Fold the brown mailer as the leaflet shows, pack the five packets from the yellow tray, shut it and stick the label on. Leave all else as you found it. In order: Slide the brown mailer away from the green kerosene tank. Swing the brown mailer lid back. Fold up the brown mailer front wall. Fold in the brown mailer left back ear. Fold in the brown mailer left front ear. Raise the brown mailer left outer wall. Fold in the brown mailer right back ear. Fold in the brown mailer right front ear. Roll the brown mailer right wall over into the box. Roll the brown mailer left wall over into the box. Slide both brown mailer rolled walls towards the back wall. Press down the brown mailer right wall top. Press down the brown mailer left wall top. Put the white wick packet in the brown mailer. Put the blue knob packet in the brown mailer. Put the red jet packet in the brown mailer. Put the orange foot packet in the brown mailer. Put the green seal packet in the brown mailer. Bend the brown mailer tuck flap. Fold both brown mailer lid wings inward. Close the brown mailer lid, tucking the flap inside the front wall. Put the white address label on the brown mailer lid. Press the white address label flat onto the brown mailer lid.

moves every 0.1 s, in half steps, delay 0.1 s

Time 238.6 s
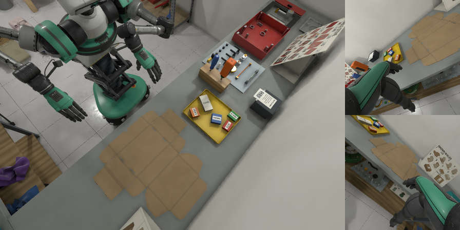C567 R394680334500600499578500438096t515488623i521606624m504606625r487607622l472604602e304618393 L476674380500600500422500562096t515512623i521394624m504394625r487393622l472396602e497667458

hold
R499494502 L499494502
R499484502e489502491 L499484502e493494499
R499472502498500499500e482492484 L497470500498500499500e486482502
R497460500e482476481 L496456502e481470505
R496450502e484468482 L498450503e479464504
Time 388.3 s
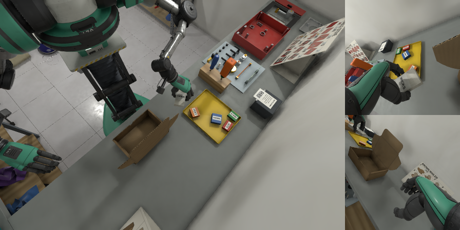C567 R390665275524597491591474468053t515513624i521581625m504581625r488581622l473583610e324651356 L515681351500600500403500526045t515483625i524424626m506423625r490457556l478458551e520636437

L415498430500536500500
L423500424500534500500
L425504420500532503500
L426504419499532502500
L426502419497532500500e474510426
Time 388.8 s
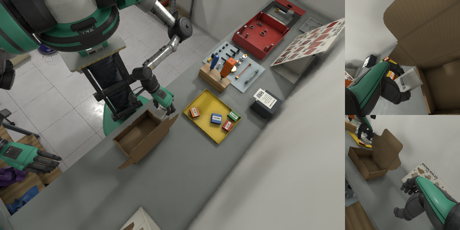C567 R390665275524597491591474468053t515513624i521581625m504581625r488581622l473583610e324651356 L495682333499600501414499551045t515483625i524424626m506423625r490457556l478458551e516642422

L428508423500530500500e475504429
L441532436500526500500
L459552452499518502500
L479540475499510502500
L495516493
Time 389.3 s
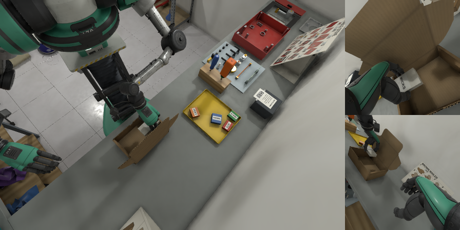C567 R390665275524597492591474468053t515513624i521581625m504581625r488581622l473583610e324651356 L480689316500600501428499569045t515483625i524424626m506423625r490457556l478458551e508645406

hold
hold
hold
hold
L500516503
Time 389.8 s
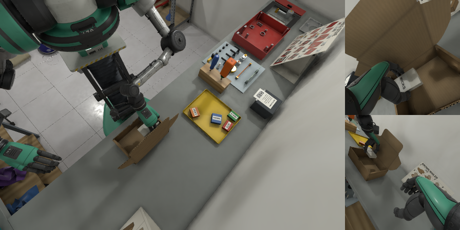C567 R390665275524597492591474468053t515513624i521581625m504581625r488581622l473583610e324651356 L480690316500600501428499570045t515483625i524424626m506423625r490457556l478458551e507645406

L500532503
L500546503
L500548500
L500552500
L500552500
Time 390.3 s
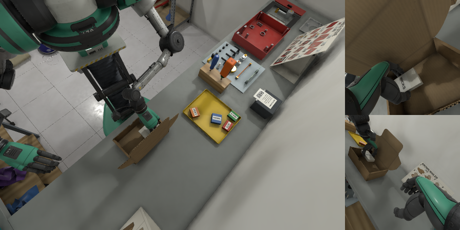C567 R390665275524597491591474468053t515513624i521581625m504581625r488581622l473583610e324651356 L480701316500600501428499570045t515483625i524424626m506423625r490457556l478458551e505648408

L500546500e493506502
L500538500e496504499
L500530500
L500524500
L500512500
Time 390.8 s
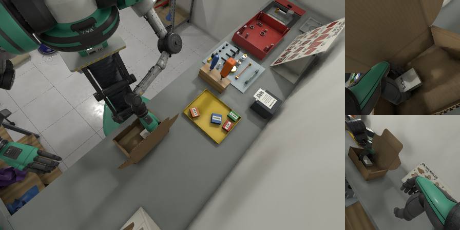C567 R390665275524597492591474468053t515513624i521581625m504581625r488581622l473583610e324651356 L480711316500600501428499570045t515483625i524424626m506423625r490457556l478458551e504650408

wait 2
Lt500492499i500504499m500503499
Lt500501500i500501500m500501500
Li500499500m500499500
Lt500501500i500498500m500498500
Lt500501500i500497500m500497500
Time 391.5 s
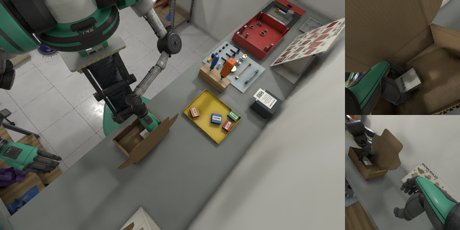C567 R390665275524597491591474468053t515513624i521581625m504581625r488581622l473583610e324651356 L480712317500600501428499570049t515486625i524422626m506422625r490457556l478458551e503650408

Lt500502500i500496500m500497500
Lt500505500i500493500m500496500r500502504l500501503
Lt500503500i500493500r500501503
Lm500497500r500502507l501502506
Lr500500504l500501504
L500490500i500501500r500500504l500500503
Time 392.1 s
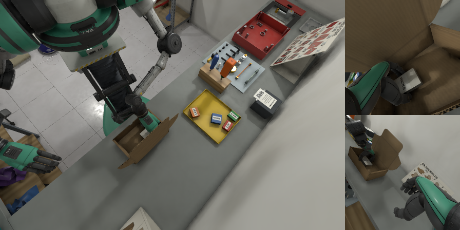C567 R390665275524597491591474468053t515513624i521581625m504581625r488581622l473583610e324651356 L480712316500600501428499570058t515490625i524415626m506418625r490458560l478460554e503650408

L500474500i500502500r500500502l500500502
L500450500r500500502l501501502
L502428501l501501502
L500412503500500500500i500501500r500501501e521478493
L502400504m500501500r500501501e523474490
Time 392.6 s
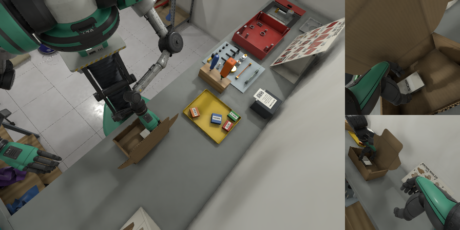C567 R390665275524597492591474468053t515513624i521581625m504581625r488581622l473583610e324651356 L480702316499600500428499570058t515490625i524417626m506417625r490459565l479461559e505648408

L515408517501506498500r500501501e532472505
L535428540502516497500e547468540
L556456562502524497500e559462574
L566478575501530496500
L569494580502532494500
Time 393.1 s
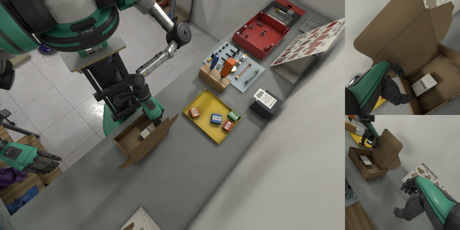C567 R390665275525597492591474468053t515513624i521581625m504581625r488581622l473583610e324651356 L487681324502600500436501577058t515490625i524417626m506417625r490460566l479461559e516640415

L572498580502532494500
L572500577504532495500
L574500574504532495500
L580504563502534497500
L590510548501534496500
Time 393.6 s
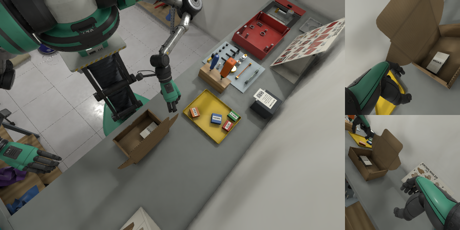C567 R390665275525597492591474468053t515513624i521581625m504581625r488581622l473583610e324651356 L508681346508600501464502593058t515490625i524417626m506417625r490460566l479461559e526619450

L599514527501530496500
L602520504501528496500
L600522483501526496500
L598524470501524496500
L597524464501524496500e510514455
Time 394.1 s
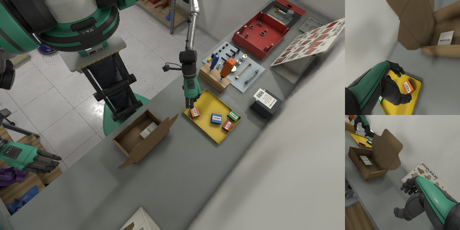C567 R390665275524597491591474468053t515513624i521581625m504581625r488581622l473583610e324651356 L532685350512599500488502599058t515490625i524417626m506417625r490460566l479461559e527613454

L597524464501524496500
L598522463501522496500
L595524463501522496500
L597524464501522496500
L598524463499522494500
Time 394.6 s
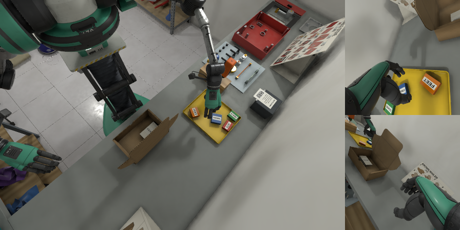C567 R390665275524597491591474468053t515513624i521581625m504581625r488581622l473583610e324651356 L558691340515599499508500600058t515490625i524417626m506417625r490460566l479461559e529619440

L576518471498518496500
L536508487500510497500
L508502499
hold
hold
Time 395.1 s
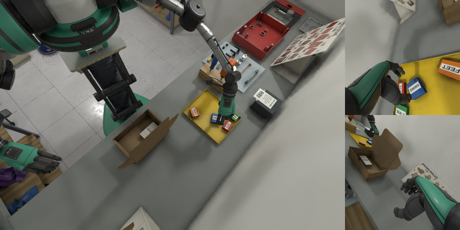C567 R390665275524597492591474468053t515513624i521581625m504581625r488581622l473583610e324651356 L573695335516599497520499598058t515490625i524417626m506417625r490460566l479461559e527624424

L499516502t500506500i500494500m500494500
L499534502t500507500i500492500m500492500
L498544499
L498542499
L499538502
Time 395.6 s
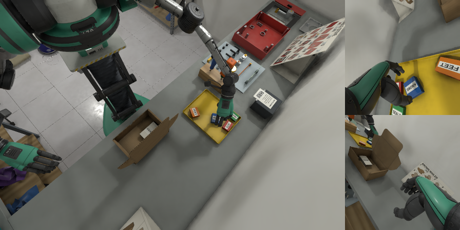C567 R390665275524597492591474468053t515513624i521581625m504581625r488581622l473583610e324651356 L573701335517599497520499598071t515496625i524410626m506410625r490460566l479461559e526626422

L499534502
L500534500
L501532498
L500520500498502499500
L500506500
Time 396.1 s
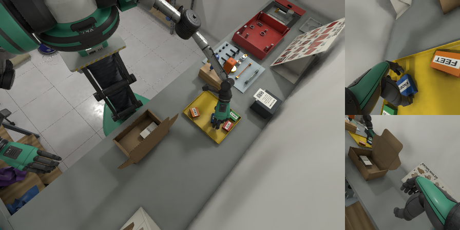C567 R390665275524597491591474468053t515513624i521581625m504581625r488581622l473583610e324651356 L573710335517599497520499598072t515497625i524409626m506410625r490460566l479461559e523631418

L499502502500500500500
hold
Lt500498500i500502500m500503500
Lt500496500i500504500m500505500
Lm500505500
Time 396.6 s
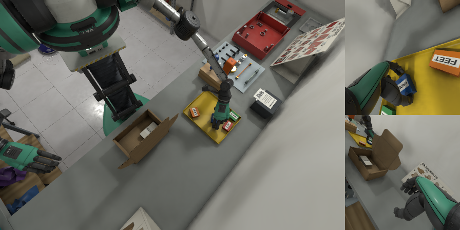C567 R390665275524597491591474468053t515513624i521581625m504581625r488581622l473583610e324651356 L573711335517599496521500598071t515496625i523410625m506411625r490460566l479461559e522631417

Lt500496500i500505500m500505500
Lt500496500i501505500m500505500
Li501505500m500505500
Lt500497500i500505500m500505500
Lt500496500i500506500m500505500
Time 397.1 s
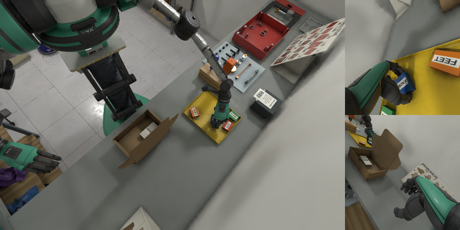C567 R390665275524597491591474468053t515513624i521581625m504581625r488581622l473583610e324651356 L573711335517599496521500598059t515491625i524413625m506419625r490460566l479461559e522631417

Lm500505500
Lt500501500i500506500m501500500
Li500505500m500499500
L502502501i500505500
Li500505500
Li500505500
Li500505500
Li500505500
